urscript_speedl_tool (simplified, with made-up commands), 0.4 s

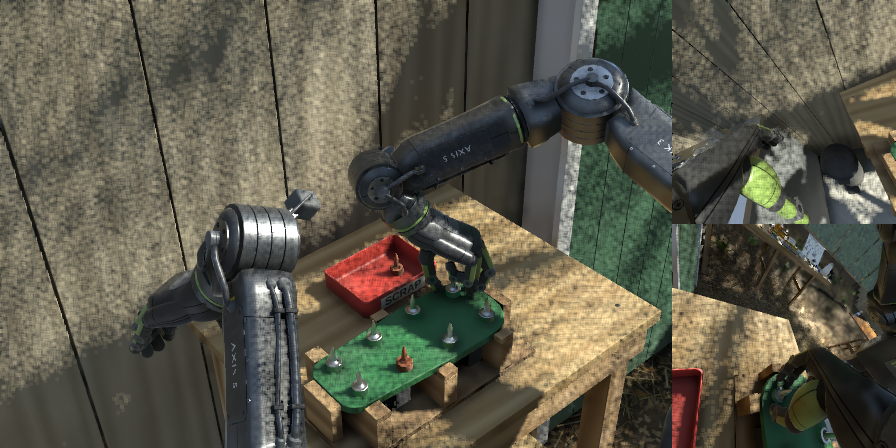R 118 828 980, 0 100 -1, 100 0 -1, 31, tips 15 24 124, 24 70 125, 6 70 125, -10 40 65, -22 39 59. L -182 660 687, 0 100 0, 85 0 -53, 96, tips 15 12 123, 21 -106 124, 4 -106 125, -13 -107 122, -28 -104 102. Base. Camera 918, -4 59 81, 100 6 0

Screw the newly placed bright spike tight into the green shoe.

right: speedl(in_tool([0.001, -0.003, 0.000, -0.01, 0.00, -1.98]), a=5)
right: rq_move(171)
right: set_thumb([0.000, 0.000, 0.000])
right: set_index([0.000, 0.000, 0.000])
right: set_middle([0.000, 0.000, 0.000])
right: set_ring([0.000, 0.000, 0.000])
right: set_little([0.002, 0.000, 0.000])
left: speedl(in_tool([0.000, 0.000, 0.000, 0.00, 0.00, 0.00]), a=5)
left: rq_move(0)
left: set_thumb([0.000, 0.000, 0.000])
left: set_index([0.000, 0.000, 0.000])
left: set_middle([0.000, 0.000, 0.000])
left: set_ring([0.000, 0.000, 0.000])
left: set_little([0.000, 0.000, 0.000])
set_base([0.000, 0.000, 0.000])
